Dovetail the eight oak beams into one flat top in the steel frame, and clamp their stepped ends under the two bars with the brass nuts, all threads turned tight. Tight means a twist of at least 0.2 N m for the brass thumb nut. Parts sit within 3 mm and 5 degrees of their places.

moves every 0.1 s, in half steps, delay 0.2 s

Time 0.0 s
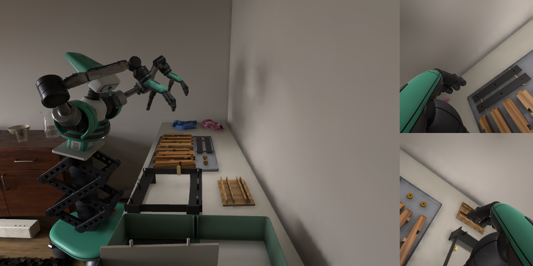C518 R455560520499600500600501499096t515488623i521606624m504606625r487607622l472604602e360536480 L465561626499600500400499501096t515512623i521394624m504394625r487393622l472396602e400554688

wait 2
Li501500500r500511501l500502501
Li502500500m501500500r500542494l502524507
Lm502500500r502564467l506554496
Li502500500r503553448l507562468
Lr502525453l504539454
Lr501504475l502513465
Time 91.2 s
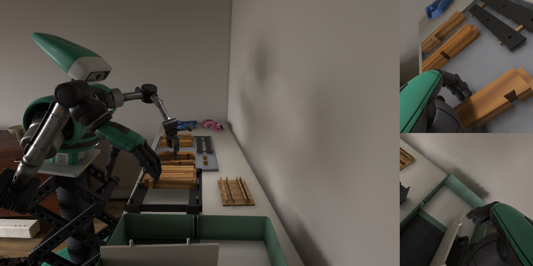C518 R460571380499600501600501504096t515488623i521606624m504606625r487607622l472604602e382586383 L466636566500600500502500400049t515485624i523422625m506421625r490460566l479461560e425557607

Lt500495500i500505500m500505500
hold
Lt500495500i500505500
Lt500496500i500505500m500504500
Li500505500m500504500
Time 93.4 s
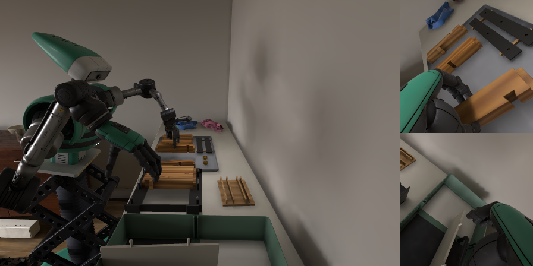C518 R460571380499600501600501504096t515488623i521606624m504606625r487607622l472604602e382586383 L467620562500600499492500400035t515479624i524429626m506429625r491460557l479460552e423549607

L500448434500556500500e502466480
L502460434500556500500r500498499l500499500
L502470434500556500500
L500482434500556500500
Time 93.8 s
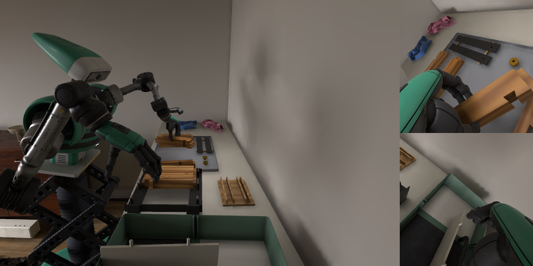C518 R460571380499600501600501504096t515488623i521606624m504606625r487607622l472604602e383586383 L467607549500600500455500411035t515479624i524429626m506429625r490459556l478459551e423539603

L502492434500556500500
L502498434498556500500
L502498434498556500500
L502496434500556498500
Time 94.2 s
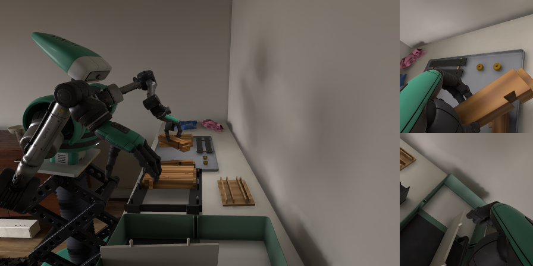C518 R460571380499600501600501504096t515488623i521606624m504606625r487607622l472604602e382586383 L467604535499600501423500437035t515479624i524429626m506429625r490457556l478458551e425537600

L502498434500556498500
L500500434498556500500
L502498434498554500500
L502496436498554500500
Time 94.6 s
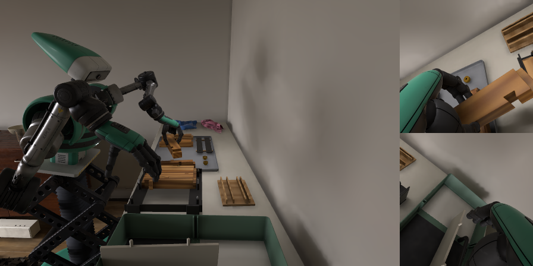C518 R460571380499600501600501504096t515488623i521606624m504606625r487607622l472604602e382586383 L467604521500600501404500473035t515479624i524429626m506429625r490457556l478458551e427537597

L502498434498556500500e509506487
L502498434498556500500e509504485
L504498433500556498500e511504485
L502498434498556500500
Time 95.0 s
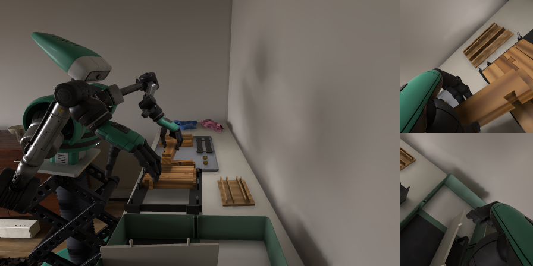C518 R460571380499600501600501504096t515488623i521606624m504606625r487607622l472604602e382586383 L468604505499600501402499519035t515479624i524429626m506429625r490457556l478458551e430539593

L502498436498556500500
L502498436498556500500
L504498433498554500500
L502498434498554500500e517512464
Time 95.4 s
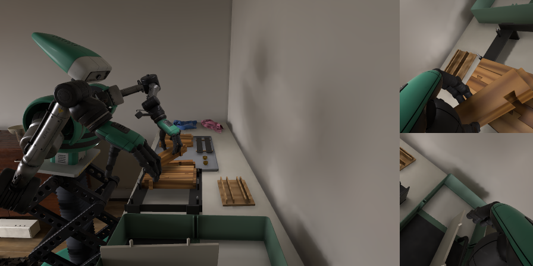C518 R460571380499600501600501504096t515488623i521606624m504606625r487607622l472604602e382586383 L468604492500600501415499553035t515479624i524429626m506429625r490457556l478458551e432541590

L502500434498556500500
L504504433498556500500
L504508433498556500500
L502514434498556500500
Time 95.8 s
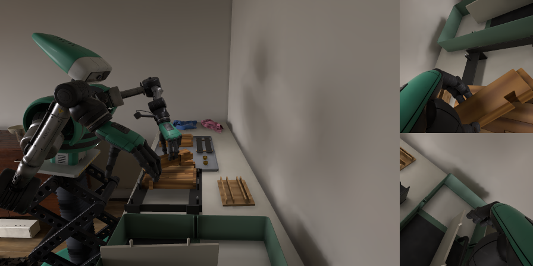C518 R460571380499600501600501504096t515488623i521606624m504606625r487607622l472604602e383586383 L468604478500600501443499582035t515479624i524429626m506429625r490457556l478458551e435544582

L502518434500556500500
L503520438500552500500
L501518444498548500500e506540433
L501512460498536500500
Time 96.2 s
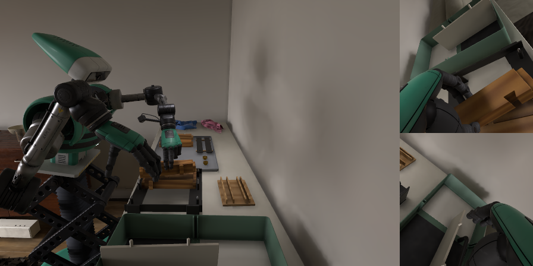C518 R460571380499600501600501504096t515488623i521606624m504606625r487607622l472604602e383586383 L469607464500600501481499598035t515479624i524429626m506429625r490457556l478458551e440554570

L500504482
L500500496
hold
L500498502500500498500
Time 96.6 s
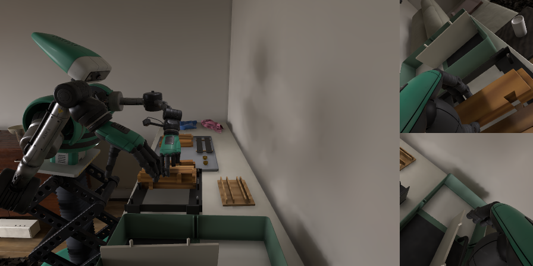C518 R460571380499600501600501504096t515488623i521606624m504606625r487607622l472604602e382586383 L469610457499600501501499600035t515479624i524429626m506429625r490457556l478458551e440560559

L500500502
L502504500498500500500
L502508500
L502510500
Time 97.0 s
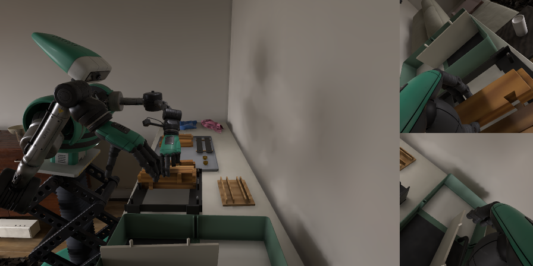C518 R460571380499600501600501504096t515488623i521606624m504606625r487607622l472604602e382586383 L469610457500600501501499600035t515479624i524429626m506429625r490457556l478458551e440560559

L502510500
L500508500
L498508500
L498508500
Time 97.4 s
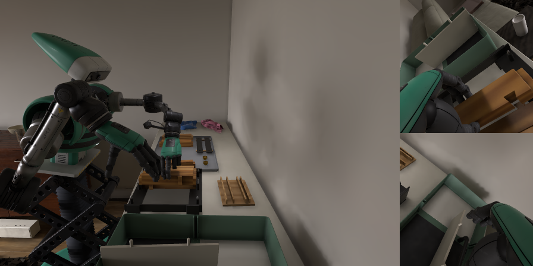C518 R460571380499600501600501504096t515488623i521606624m504606625r487607622l472604602e382586383 L469613457500600500501500600035t515479624i524429626m506429625r490457556l478458551e440562559

L498510502
L498508502
L496508502
L498508502500500498500t503480495
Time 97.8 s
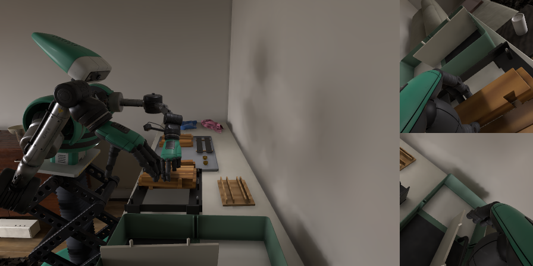C518 R460571380499600501600501504096t515488623i521606624m504606625r487607622l472604602e382586383 L469615457500600500501500600035t514479624i524429626m506429625r490457556l478458551e440563559

L498510502500498496500
L498510500500498496500
L496508500500500496500
L498508500
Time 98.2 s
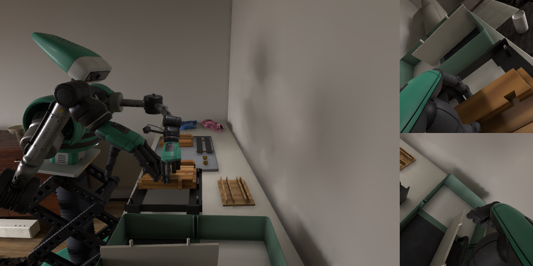C518 R460571380499600501600501504096t515488623i521606624m504606625r487607622l472604602e382586383 L469618457501600500500500600035t515479624i524429626m506429625r490457556l478458551e440564560

L498508500
hold
hold
L500502500t502485496i499508498m500506498
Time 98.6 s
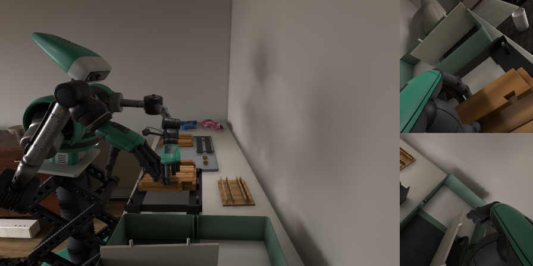C518 R460571380499600501600501504096t515488623i521606624m504606625r487607622l472604602e382586383 L469619457503600500500500600035t515479624i524429626m506429625r490457556l478458551e440565560

Lt501495499i500503499m500502499
Lt500501500i500499500m500499500
Lt500501500i500499500m500499500
L500500502t500502500i500498500m500499500
Lt500503500i500498500m500498500
